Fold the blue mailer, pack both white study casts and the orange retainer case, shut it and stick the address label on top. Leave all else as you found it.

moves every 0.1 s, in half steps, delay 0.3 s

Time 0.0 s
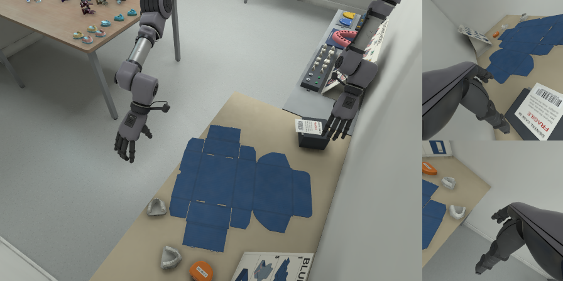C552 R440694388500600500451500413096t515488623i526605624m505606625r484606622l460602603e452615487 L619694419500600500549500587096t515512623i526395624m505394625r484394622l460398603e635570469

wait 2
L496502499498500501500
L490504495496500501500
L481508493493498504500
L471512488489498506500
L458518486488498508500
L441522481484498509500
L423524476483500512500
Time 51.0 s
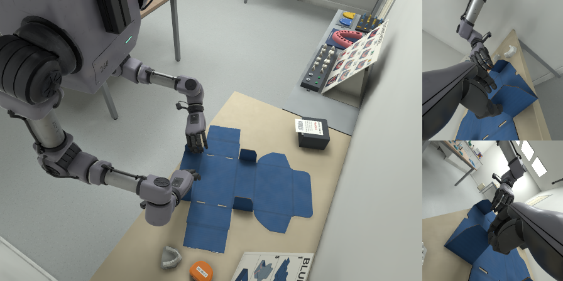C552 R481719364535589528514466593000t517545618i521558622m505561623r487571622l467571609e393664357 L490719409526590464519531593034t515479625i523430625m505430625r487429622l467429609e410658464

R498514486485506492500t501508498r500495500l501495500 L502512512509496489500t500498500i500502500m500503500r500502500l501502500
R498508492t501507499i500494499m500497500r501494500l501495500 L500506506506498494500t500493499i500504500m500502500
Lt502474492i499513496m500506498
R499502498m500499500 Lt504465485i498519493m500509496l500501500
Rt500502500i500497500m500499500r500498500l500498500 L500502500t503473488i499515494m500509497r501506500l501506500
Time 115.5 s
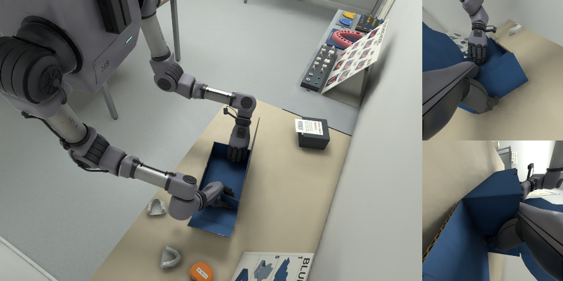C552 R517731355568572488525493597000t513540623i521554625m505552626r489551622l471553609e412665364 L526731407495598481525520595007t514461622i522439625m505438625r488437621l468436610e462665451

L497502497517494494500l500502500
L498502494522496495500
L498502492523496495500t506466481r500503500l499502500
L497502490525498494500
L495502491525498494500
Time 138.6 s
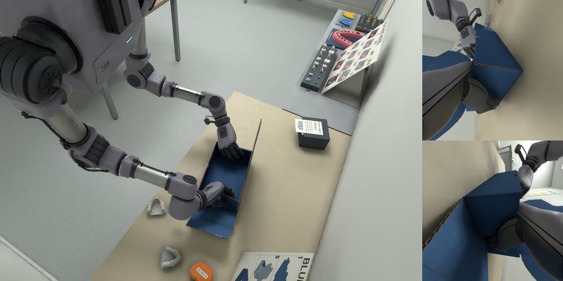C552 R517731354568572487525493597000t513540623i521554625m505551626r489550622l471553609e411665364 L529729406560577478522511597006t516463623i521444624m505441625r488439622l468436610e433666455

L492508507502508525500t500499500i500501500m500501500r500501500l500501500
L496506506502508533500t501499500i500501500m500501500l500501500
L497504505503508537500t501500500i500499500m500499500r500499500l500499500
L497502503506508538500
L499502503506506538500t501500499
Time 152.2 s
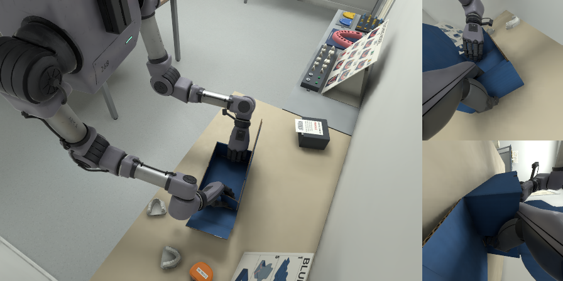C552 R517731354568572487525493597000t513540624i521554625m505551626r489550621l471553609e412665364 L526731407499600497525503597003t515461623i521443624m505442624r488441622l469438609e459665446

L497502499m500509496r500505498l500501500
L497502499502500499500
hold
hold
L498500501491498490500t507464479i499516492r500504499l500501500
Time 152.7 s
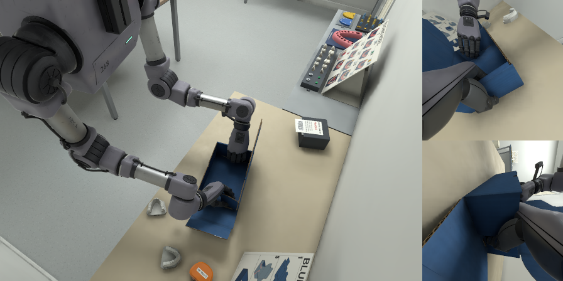C552 R517731354568572487525493597000t513540624i521554625m505551626r489550621l471553609e412665364 L526731407501600506525493597003t514461623i521444624m505442624r488441621l469439609e458665440

L497500503479498480500t506470485i499513495m500506498r500503499
L497500503472500473500t505477490i499509497m500504499
L497500503474500473500t504481492i499507498m500504499r500503499l500501500
L499500503478498469500t503484494i500505498m500503498
L498500501481496466500t502486495r500502499
L500500500483496466500t502487496i500504499m500503499r500503499
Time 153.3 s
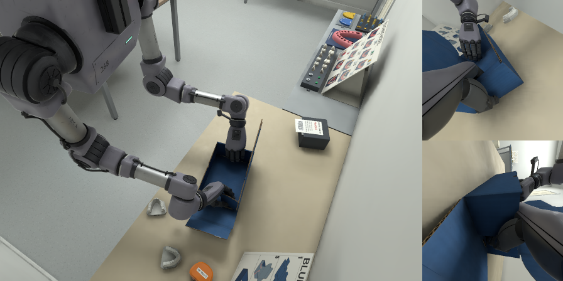C552 R517731354568572487525493597000t513540624i521554625m505551626r489550621l471553609e412665364 L526731407514599493525503597004t515462623i521443624m505441625r488440622l469439609e453666446

L500500500485496465500t501488496i500503499m500502499
L498502501486496464500t501488496i500502499r500502499
L498502501488494464500t501489496i500502499r500503499
L499506503486494464500t500489496
L499512503487496466500t499489496i500501500m500501499r500502499
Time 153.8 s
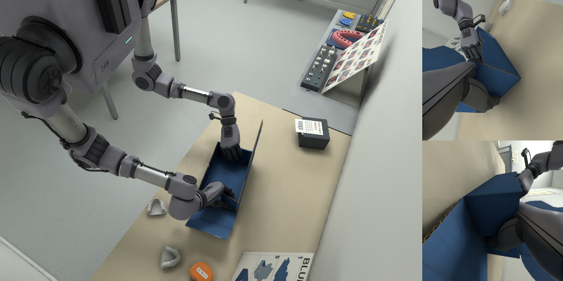C552 R517731354568572487525493597000t513540624i521554625m505551626r489550621l471553609e412665364 L527731407542589480525510596005t516463624i521443624m505441625r488439622l469437610e441666453

L496516506493498477500t499489496m500501500
Li500502500r500503499l500502499
Lt500490497r500503499
hold
Ll500501500
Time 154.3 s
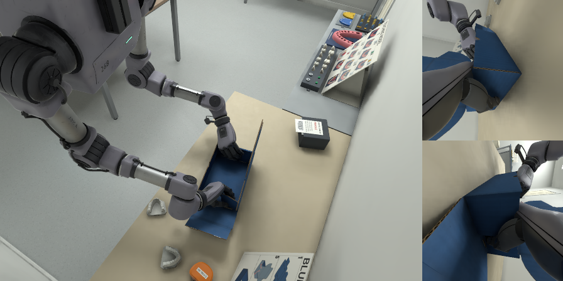C552 R517731354568572487525493596000t513540624i521555625m505551626r489550621l471553609e411665364 L529729406560577477523511597006t516463624i521443624m505440625r488438622l468436610e434665456

hold
hold
L491522505t500492497i500502499r500503499
L491524505i500501499
Lt500493498r500502499
Lt500494498
Li500501500
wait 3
Lr500502499
hold
hold
L489522506t501487496i500504499m500503499
L489518506t501486495i500505498
L491514505496504495500t500496499i500502500m500501500r500501500l500501500
L491512505498504501500t500501500i500499500m500501500r500501500l500501500
L491510505499506511500t500501500m500499500r500499500l500499500
L493508504501506523500t500499500i500500499m500501500r500501500l500501500
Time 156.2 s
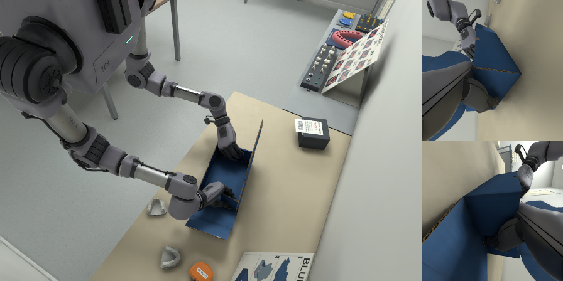C552 R517731354568572487525493596000t513540624i521555625m505551626r489550621l471553609e411665364 L529729406560577477523511597006t516463624i521443624m505440625r488438622l468435610e433666456

L496504506504506532500t501499500m500500499r500500499l500499500
L497502505505508536500t501500500i500499500m500499500r500499500l500499500
L497502505506508538500t501500499
L499502503506506538500m500499500
L499502503506506538500
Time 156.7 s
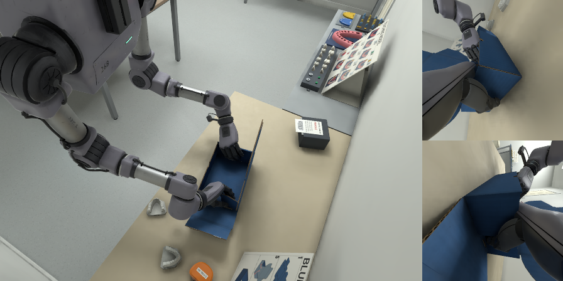C552 R517731354568572487525493596000t513540624i521554625m505551626r489550621l471553609e412665364 L528730406545586477524513596009t515465624i521442624m505440625r488438622l468435610e439666455

L499502503508506539500
L499504503508506539500t500499500
L498504501507504535500t499501501i500497501m500501500r500502500l501503500
L498502501511502522500t500497500i500501500r501506500l501506500
L498502501515502508500t501484495i499507498m500504499r501507500l500502499
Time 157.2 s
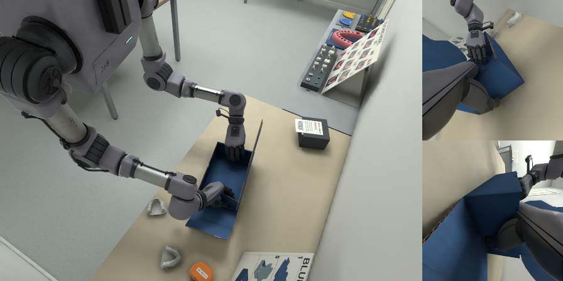C552 R517731354568572487525493597000t513540624i521554625m505551626r489550621l471553609e412665364 L527731407516596479525516595011t516466624i522440625m505438625r488436622l468434610e453666453

L496502499516500499500t503470486i499517494m500509496r501508498l500504499
L497502499516500497500t505462478i498520491m500511495r501507497l500504499
L497502497518500496500t506463478r501508497l500502500
L497500497518500496500t507463478i498519491m500510496l500502500
L497502497515498495500l500502500
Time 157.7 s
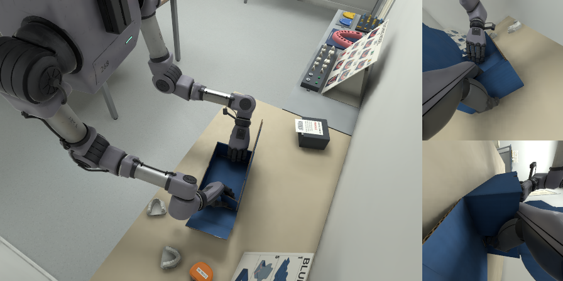C552 R517731354568572487525493597000t513540624i521554625m505551626r489550621l471553609e412665364 L526731407497599490525510596005t515462623i521443624m505441624r488440622l469437609e460665448

L497502497513498496500l500502500
L497502499510498497500l500502500
L498502501506500498500
L498502501
hold
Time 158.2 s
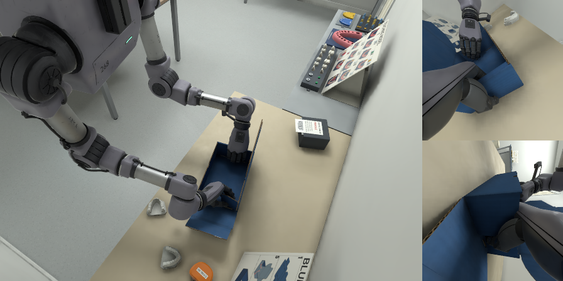C552 R517731354568572487525493597000t513540624i521554625m505551626r489550621l471553609e412665364 L526731407501600504525496597003t514462623i521444624m505442624r488441622l469439609e458665442

Lt507462477l499502500
Ll499502500
L498502501500498500500t507464479i499517492m500508496r500506498l499502500
L499502503491498490500t506471486i499513495m500506498r500505498l499501500
L497500505481498481500t505478490i499509497m500504499r500504499l499501500
L496500506475498474500t504481492i499507497m500503499l499502500
L497500505474498473500t503484494i500506498m500503499l499502499
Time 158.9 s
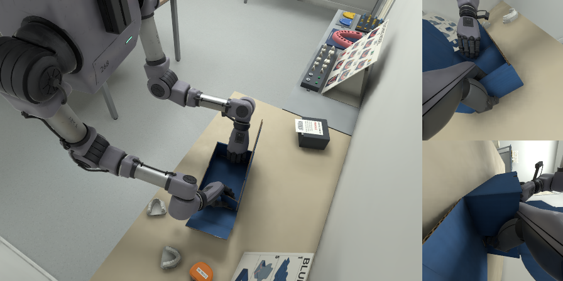C552 R517731354568572487525493597000t513540624i521554625m505551626r489550621l471553609e412665364 L526731407502600506525494597003t515462623i521444624m505443624r488442622l469441609e458665440

L499500503478498471500t503487495i500505498m500502499l499503499
L499500503481498468500t502488496i500504499l499503499
L499500503483496466500t501489496i500503499l499502500
L499500503485494465500t501489496m500501499r500504498l499502500
L499502503486494463500t500490496i500502499l499502499
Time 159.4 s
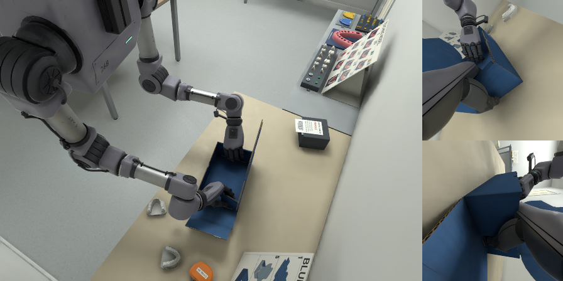C552 R517731354568572487525493597000t513540624i521554625m505551626r489550621l471553609e412665364 L526731407525596486525507597005t516463623i521444624m505442625r488441623l469439610e448666449

L501502502486496464500t500491497l499504499
L501506502486496464500l499504499
L497512503489496466500i500501500m500501500r500504499l499502500
L494516506493496477500t499490497r500503499l499502500
Lt500490497i500502499m500502499
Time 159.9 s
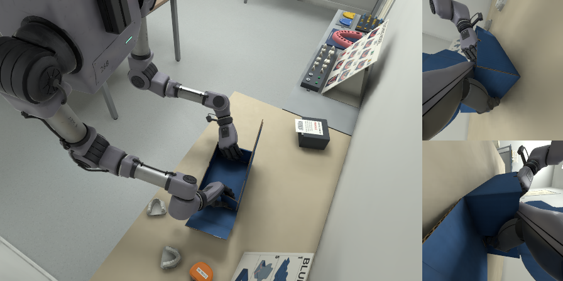C552 R517731354568572487525493596000t513540624i521554625m505551626r489550621l471553609e412665364 L528730406552583477525511596006t517464623i521444624m505441625r488440622l469437610e437666455

hold
Li500503499
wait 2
L489522506t500492498i500502500
L490524507t500493498m500502500
Li500501500
Lt500494498
L490524507496502489500
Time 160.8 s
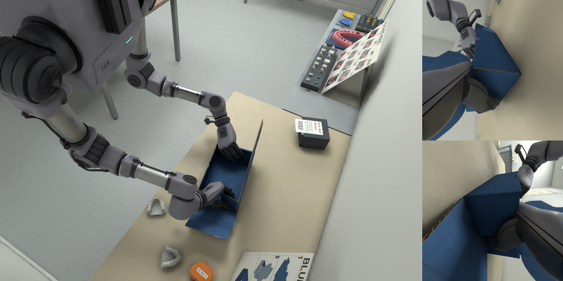C552 R517731354568572487525493596000t513540624i521555625m505551626r489550621l471553609e411665364 L529729406559577477523512597006t516464624i521443625m505441625r488439623l468436610e434666455

hold
hold
Lt500495498
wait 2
L490520507t500488496i500504498m500503498
L490518507t501487496i500505498
L490514507496502495500t500496499i500502500m500501500r500501500l500501500
L490512507498504501500t500501500i500499500m500499500r500499500l500499500
L492510507499506511500t500502500i500499500
L494506506501506523500t501500500i500500499m500501500r500501500l500501500
L496504506502506533500t501500500i500500501m500501500r500501500l500501500
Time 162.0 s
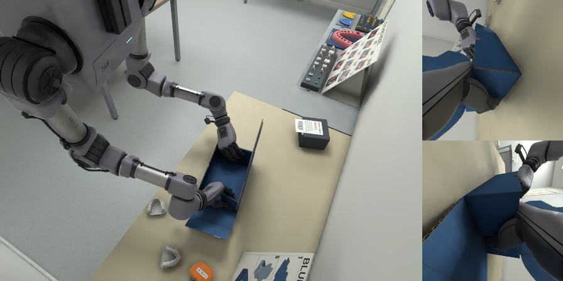C552 R517731354568572487525493596000t513540624i521555625m505551626r489550621l471553609e411665364 L528729406558578477523511597007t516464624i521443625m505440625r488439623l468436610e434666455

L497502505503508537500i500499500m500499500r500499500l500499500
L497504505507508540500i500499500m500499500
L497504503507506540500
L499502503507506540500
L499502503507506540500r500501500
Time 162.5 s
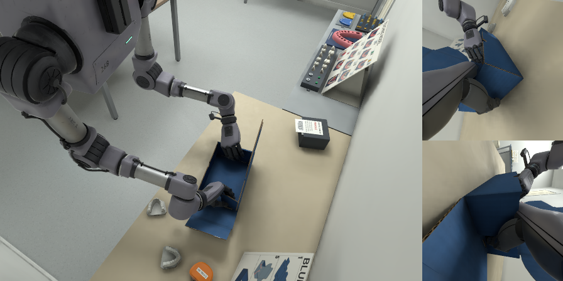C552 R517731354568572487525493597000t513540624i521555625m505551626r489550621l471553609e412665364 L527730407537590477525515596009t516465624i521442625m505440625r488437623l468435610e441667455

L499502503508506539500l500501500
L498502501510506537500t499502501i500499501m500501500r500503499l501505499
L498502501511502522500t499496499i500501500m500502499r500506499
L496504501514500506500t500487496i500506498m500504498r501507499
L496504499516500499500t502475490i499513495m500507497r500505499
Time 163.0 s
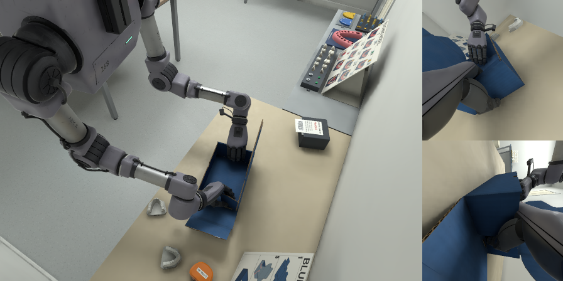C552 R517731354568572487525493597000t513540624i521555625m505551626r489550621l471553609e412665364 L526731407503598482524517595011t516466624i522441625m505439625r488437623l468434610e457666453

L496502499518500496500t505467483i499516493m500509496r501507497
L497502499516500497500t506462479i499518492m500510496r501509496l500503500
L497502497518500496500t506463478i499518491
L497502497516498497500t507462478i499518491m500510496r501508497
L497502499515498495500l500503499
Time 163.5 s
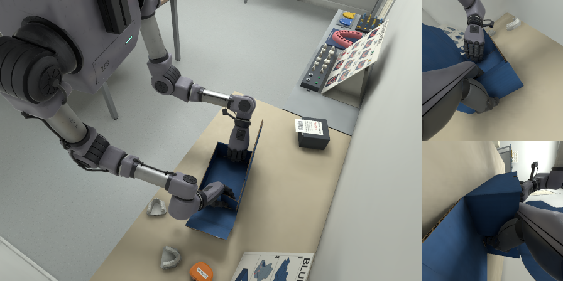C552 R517731354568572487525493597000t513540624i521555625m505551626r489550621l471553609e412665364 L526731407499600495525505597004t515462623i521444624m505442624r488441622l469438609e460665447

Lt507462477l500503499
L498502501506500498500l500502500
Lt507461477l499501500
hold
Ll499502500
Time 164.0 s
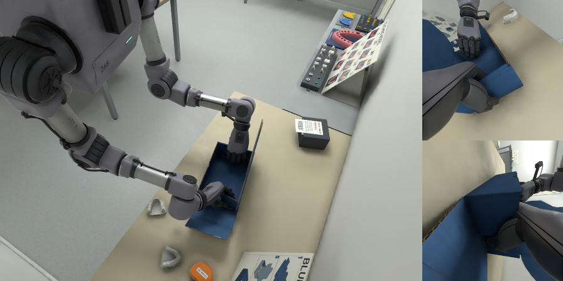C552 R517731354568572487525493597000t513540624i521554625m505551626r489550621l471553609e412665364 L526731407502600506525494597003t514462623i521445623m505443624r488442622l469441609e458665441

Ll499502500
Lt507464479i499516493m500509496r500506498l499501500
Lt506470485i499512495m500507497r500505498l499502500
Lt504479491i499508497m500504498r500504499l499501500
Lt501493498i500503499m500502500r500501500
Lt499500500i500500499m500499500r500499500l500499500
Li500499500
Lt500500499r500499500l500498500
Lt500500499i500499500m500499500r500499500
Lt500501499i500498500m500498500r500498500l499497500
Lt500506500i501494500m500494500r499494499l499495500
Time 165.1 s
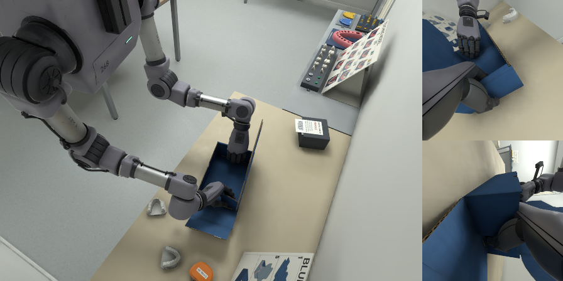C552 R517731354568572487525493597000t513540624i521554625m505551626r489550621l471553609e412665364 L526731407502600507525493597007t514464624i521443624m505442624r488441622l469440610e458665440

Lt500507501i501493501
Lt501505501i501494501m500496501r500497500
Li500496501m500498501
Li500499501
hold
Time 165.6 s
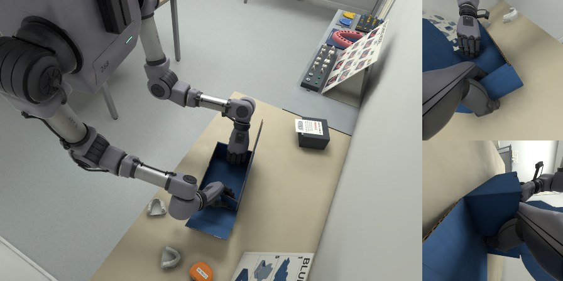C552 R517731354568572487525493597000t513540624i521555625m505551626r489550621l471553609e412665364 L526731407502600507525493597019t514470624i522436624m505436624r488435621l468435610e458665440

Li500502500
Li500501500
Rt503514495i499492497m500496498 Lr500501499
R490514503t501505498i500497499m500499499
R490512501t500499500i500501500m500501500r500501500
R490510501l500501500 Lr500501500
R491508499
Rr500501500l500501500 Lr500502500
R492506496t501500500i500502500m500501500r500502500l500502500
